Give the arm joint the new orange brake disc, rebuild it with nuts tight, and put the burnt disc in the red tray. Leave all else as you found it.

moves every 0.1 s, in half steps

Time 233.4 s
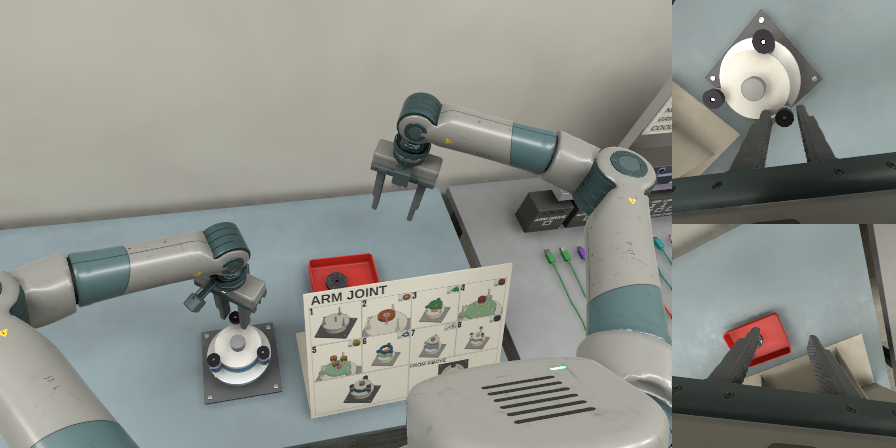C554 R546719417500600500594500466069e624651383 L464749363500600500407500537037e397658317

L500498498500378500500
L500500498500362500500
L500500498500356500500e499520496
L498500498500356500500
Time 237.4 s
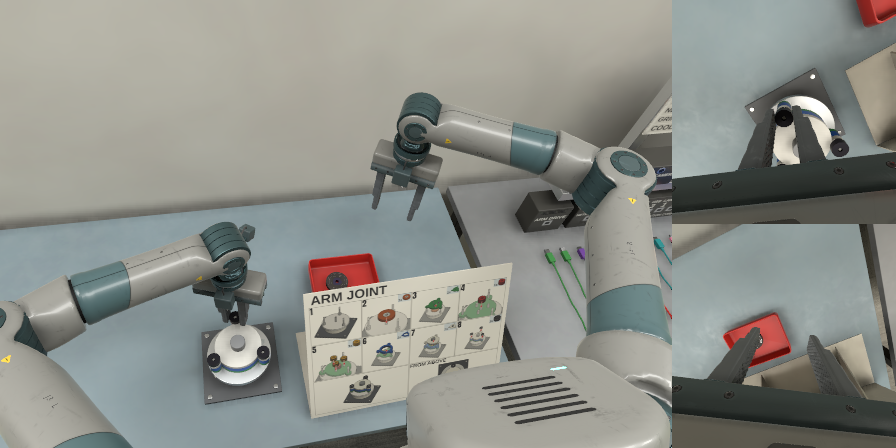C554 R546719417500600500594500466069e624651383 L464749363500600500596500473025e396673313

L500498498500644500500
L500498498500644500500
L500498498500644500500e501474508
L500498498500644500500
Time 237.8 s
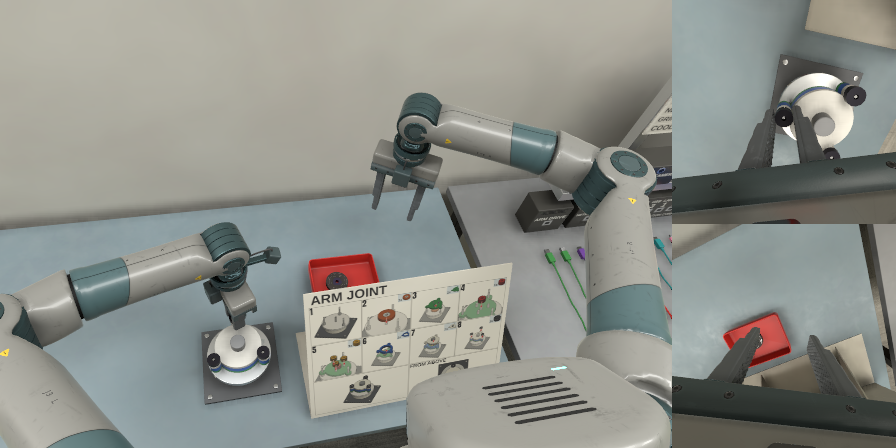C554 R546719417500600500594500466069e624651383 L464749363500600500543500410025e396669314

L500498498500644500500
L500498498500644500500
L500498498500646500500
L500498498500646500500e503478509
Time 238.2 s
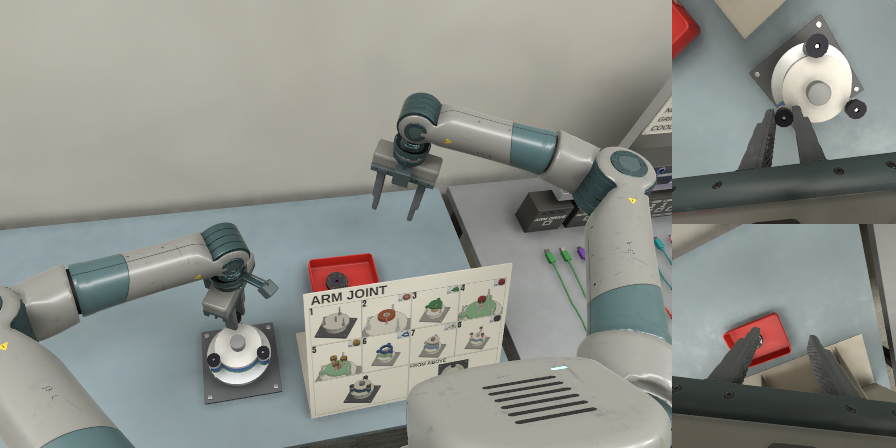C554 R546719417500600500594500466069e624651383 L464749363500600500459500409025e396665315

L500498498500644500500
L500498498500644500500
L500498498500644500500
L500498498500644500500
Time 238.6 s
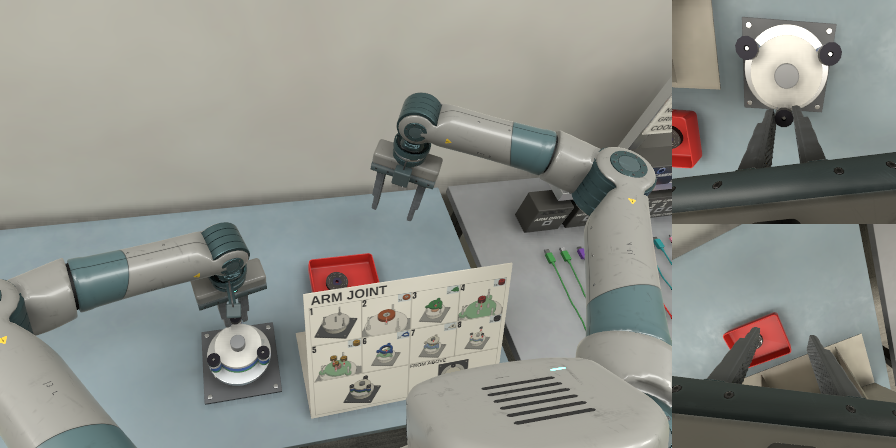C554 R546719417500600500594500466069e624651383 L464749363500600500404500471025e396662316

L500498498500644500500e505476509
L500498498500642500500
L500498498500606500500
L500498498500556500514
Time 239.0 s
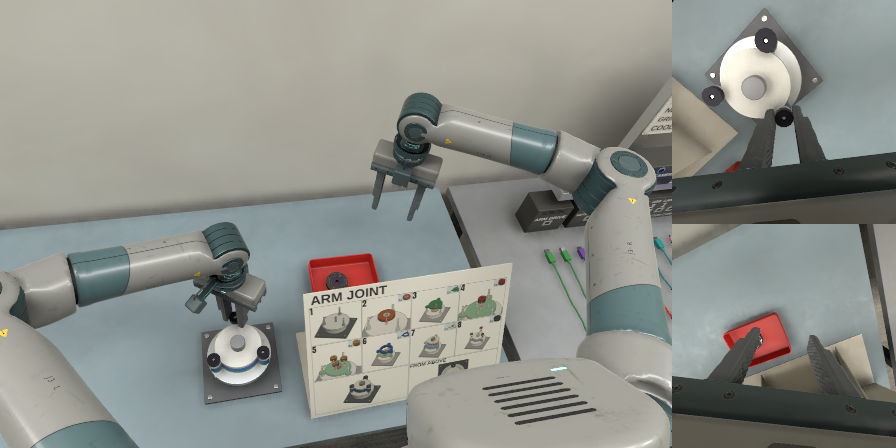C554 R546719417500600500594500466069e624651383 L464749363500600500408500539025e397658317

L500498498500484500513
L500498498500422500500
L500498498500378500500
L500498498500362500500
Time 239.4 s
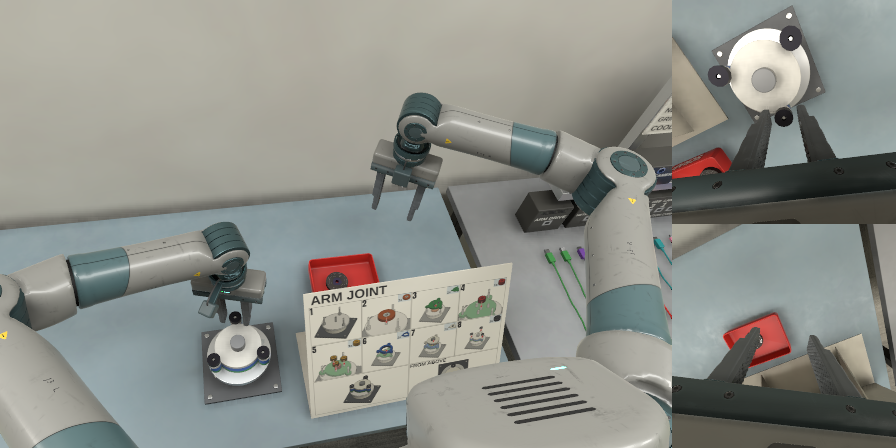C554 R546719417500600500594500466069e624651383 L464749363500600500400500500038e396660316

L500498498500356500500e500516498
L500498498500356500500
L500498498500356500500
L501500496500356500500
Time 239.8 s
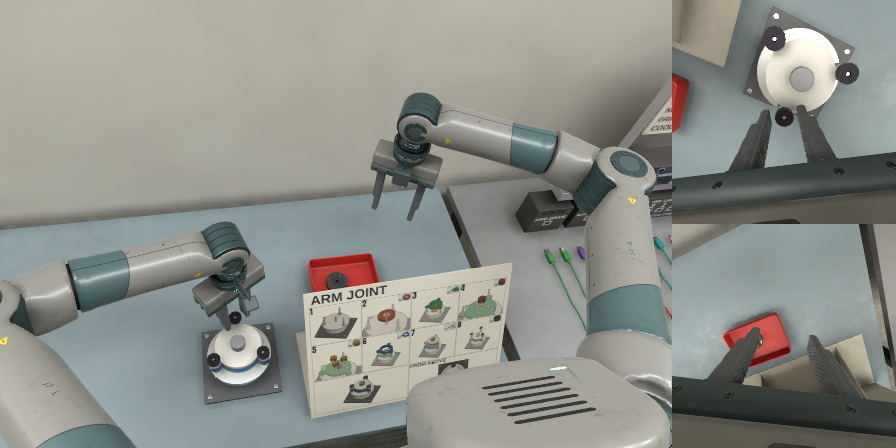C554 R546719417500600500594500466069e624651383 L464749363500600500434500425038e396663316

L500500498500356500500
L500498498500356500500
L500498498500356500500e501520496
L498498498500356500500
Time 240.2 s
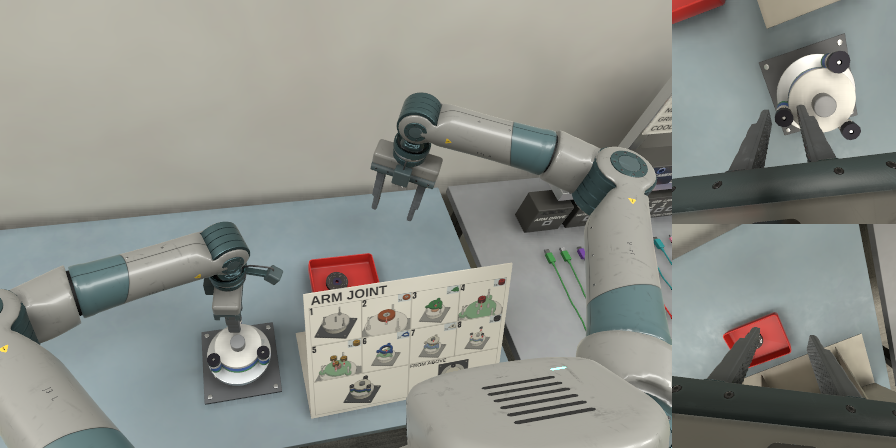C554 R546719417500600500594500466069e624651383 L464749363500600500514500401038e396667314

L500498498500356500500
L500500498500356500500
L500498498500356502500e504522499
L500500498500356502500
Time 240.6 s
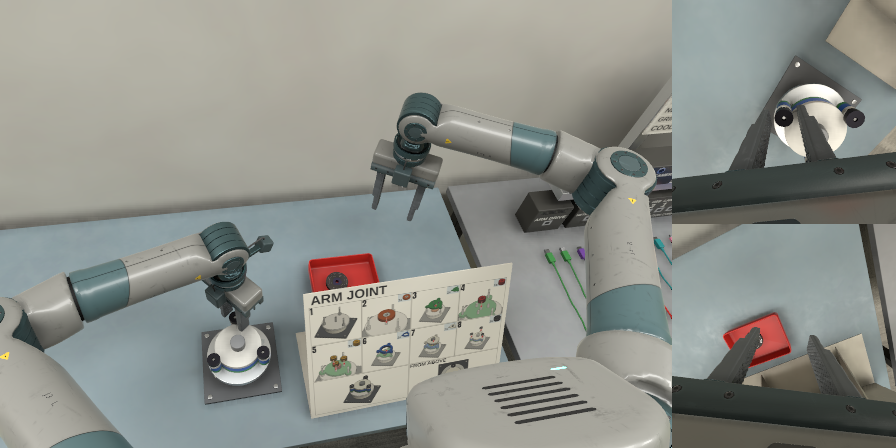C554 R546719417500600500594500466069e624651383 L464749363500600500584500445038e396671313

L500498498502356500500
L501498496502356500500
L500498498500356500500e503520496
L500498498500356500500
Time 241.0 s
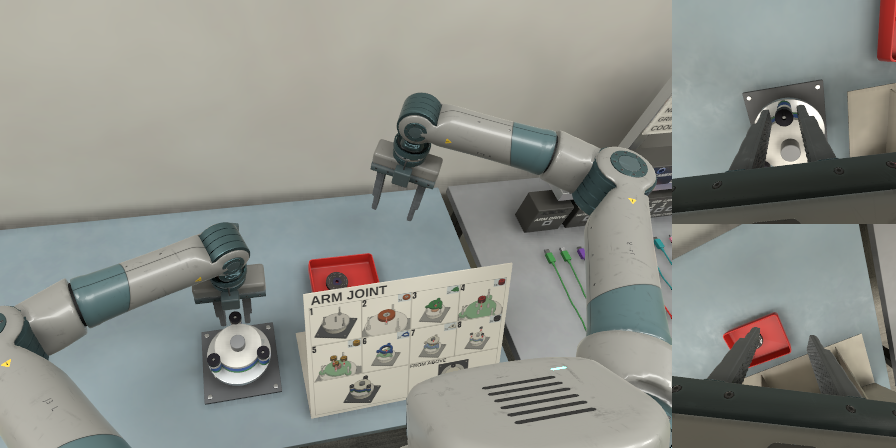C554 R546719417500600500594500466069e624651383 L464749363500600500596500527038e396675312

L500498498500356500500
L500498498500356500500
L500498498500356500500
L500500498500356500500
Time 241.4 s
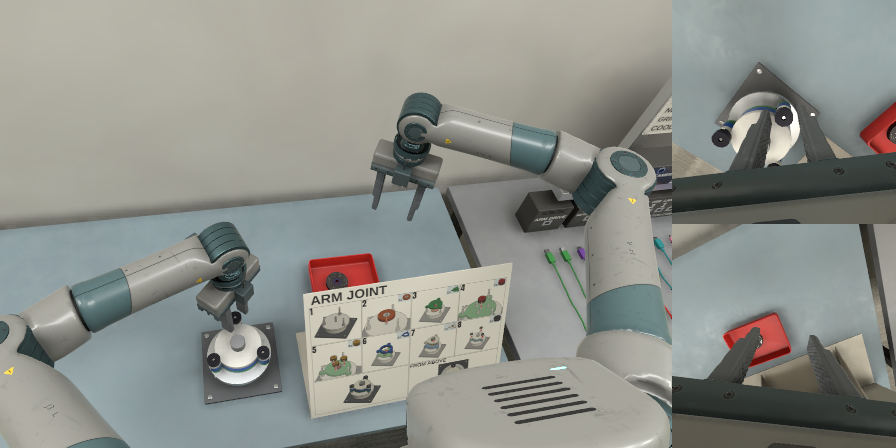C554 R546719417500600500594500466069e624651383 L464749363500600500552500586038e397679311

L500500498500356502500e509528497
L500498498500386502500
L500498498500432500500
L500498498500472500500
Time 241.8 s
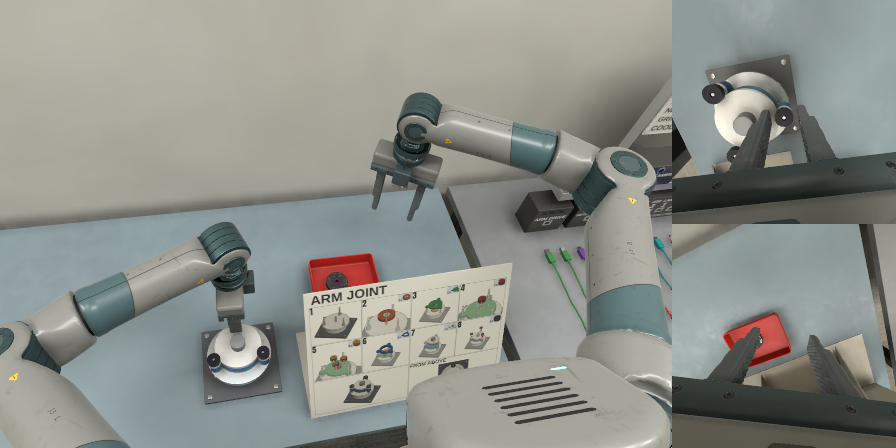C554 R546719417500600500594500466069e624651383 L464749363500600500485500599038e398683310

hold
hold
hold
L500498498500550500463
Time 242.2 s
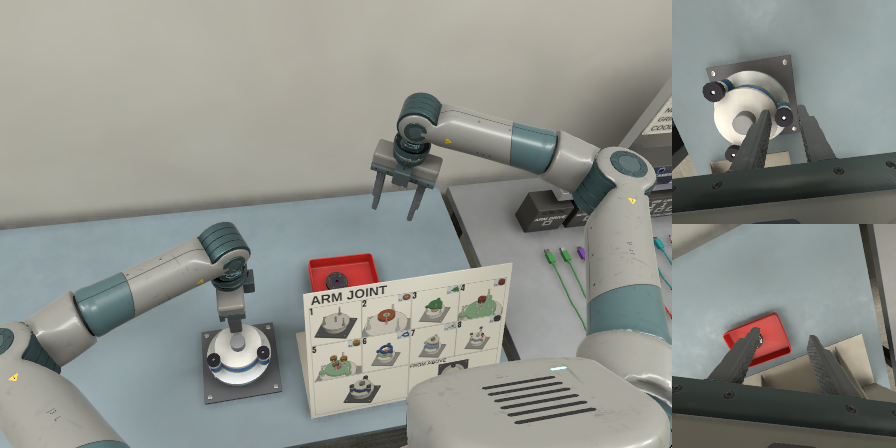C554 R546719417500600500594500466069e624651383 L464749363500600500483500598037e398683310

L500498498500598500500
L500498498500632500500e496470510
L500498498500640500500
L500498498500642500500
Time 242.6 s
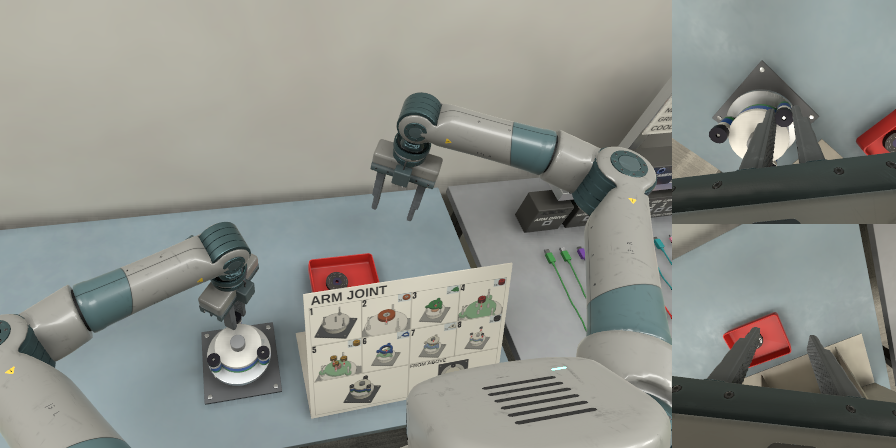C554 R546719417500600500594500466069e624651383 L464749363500600500554500584023e397679311

L500498498500642500500
L500498498500642500500
L500498498500642500500e498472510
L500498498500642500500
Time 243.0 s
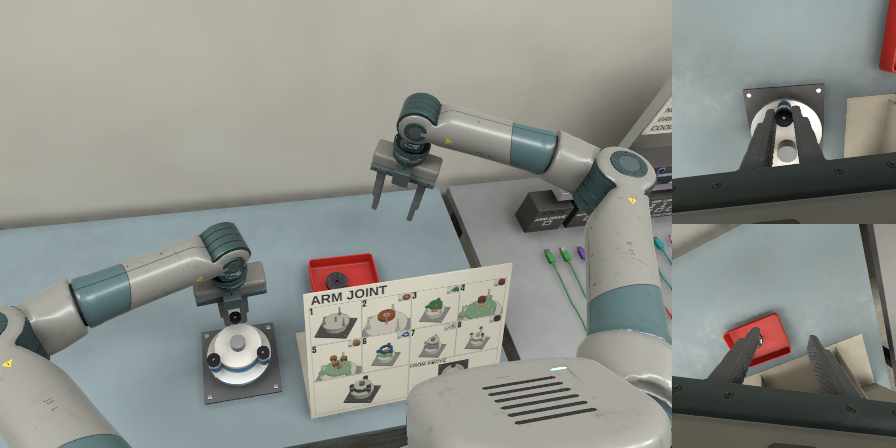C554 R546719417500600500594500466069e624651383 L464749363500600500597500526023e396675312

L500498498500640500500
L500498498500640500500
L500498498500642500500
L500498498500642500500e501476508
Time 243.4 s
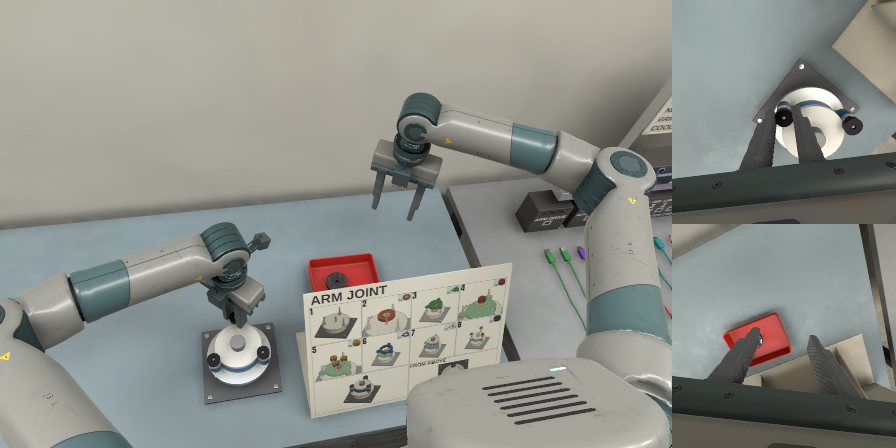C554 R546719417500600500594500466069e624651383 L464749363500600500578500437023e396671313

L500498498500642500500
L500498498500642500500
L500498498500642500500
L500498498500642500500e503476509
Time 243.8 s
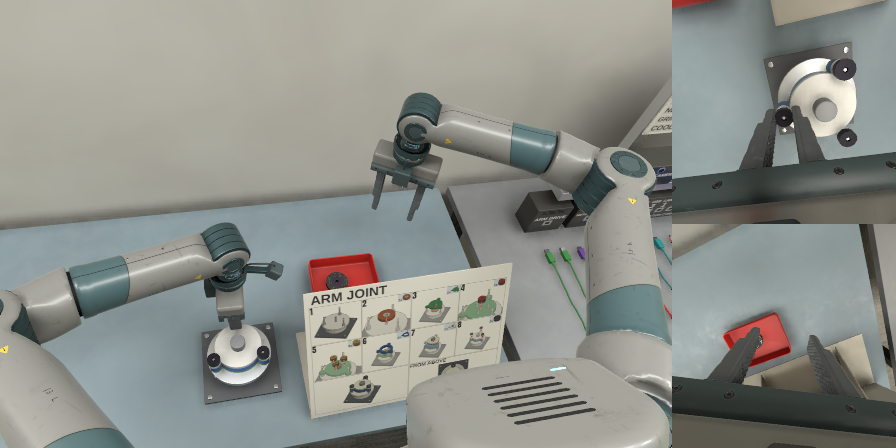C554 R546719417500600500594500466069e624651383 L464749363500600500505500400023e396667314

L500498498500640500500
L500498498500640500500
L500498498500640500500
L500498498500642500500
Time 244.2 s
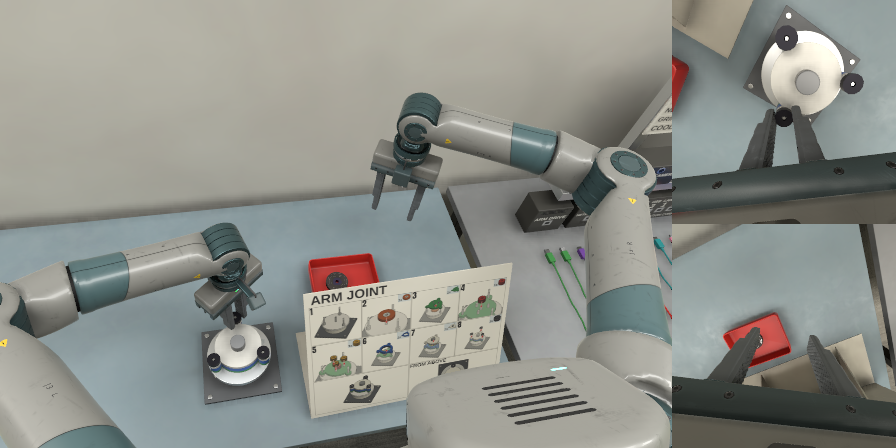C554 R546719417500600500594500466069e624651383 L464749363500600500429500429023e396663315

L500498498500642500500
L500498498500636500500e505478509
L500498498500596500500
L500498498500552500500
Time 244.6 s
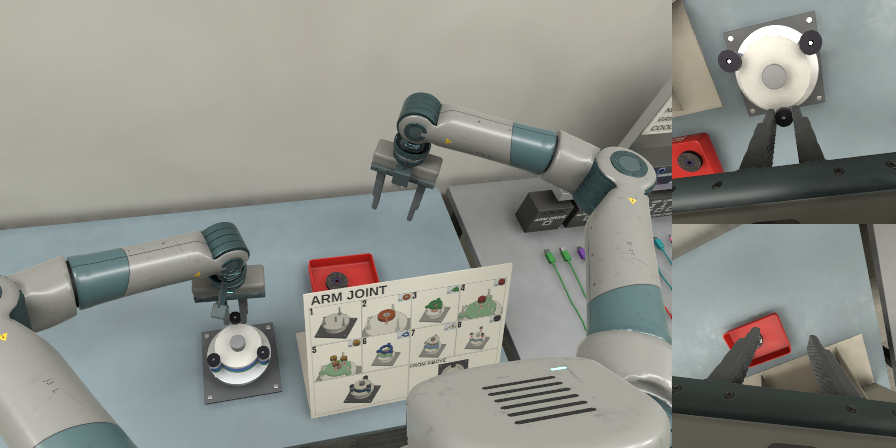C554 R546719417500600500594500466069e624651383 L464749363500600500400500490023e396660316

hold
hold
hold
hold
L500498498502504500515
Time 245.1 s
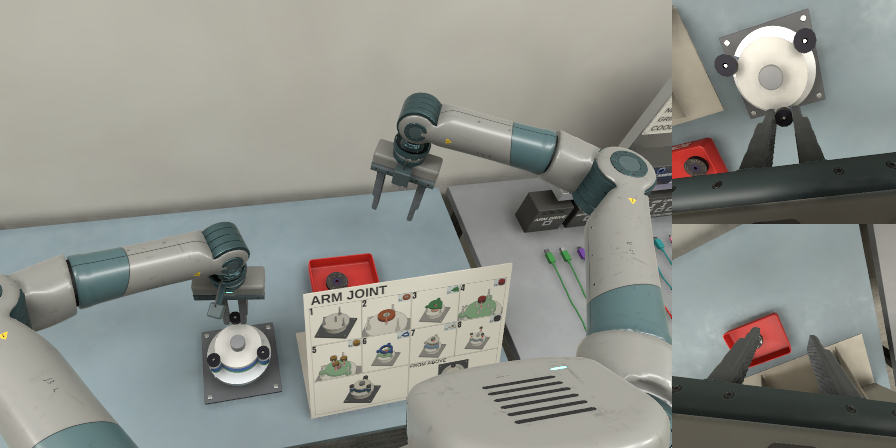C554 R546719417500600500594500466069e624651383 L464749363500600500400500494023e397660316

hold
L501498496500502500500
hold
L500488498500496500500
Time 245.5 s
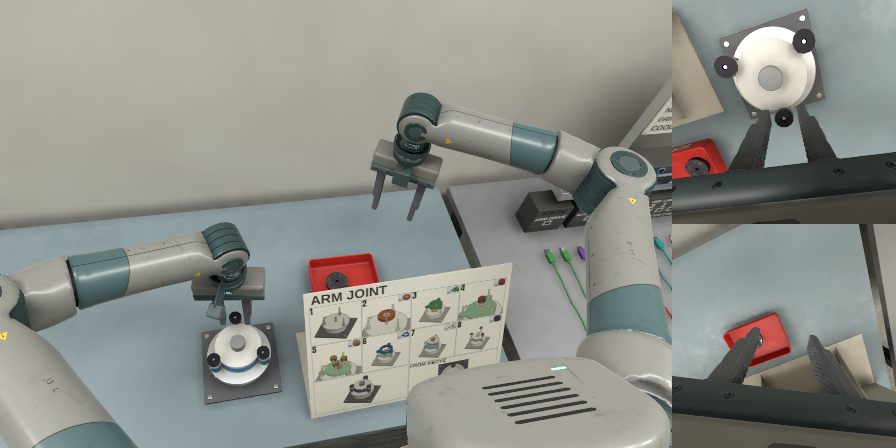C554 R546719417500600500594500466069e624651383 L464749363500600500400500495038e396660316

L500474498500488500500
L501444494500472500500
L502408488500452500500
L503386470500436500500
